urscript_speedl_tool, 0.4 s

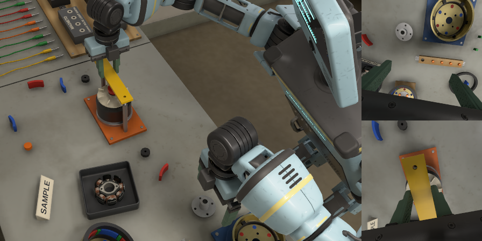R -132 859 893, 0 100 1, 86 0 51, 35. L 146 811 466, -1 100 0, 41 1 -91, 110. Base. Camera 1029, 7 76 64, 100 -9 0

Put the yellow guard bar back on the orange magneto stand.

speedl(in_tool([-0.001, -0.001, 0.021, 0.00, 0.00, 0.00]), a=5) # right
rq_move(208) # right
speedl(in_tool([0.000, 0.000, 0.000, 0.00, 0.00, 0.00]), a=5) # left
rq_move(0) # left
set_base([0.000, 0.000, 0.000])
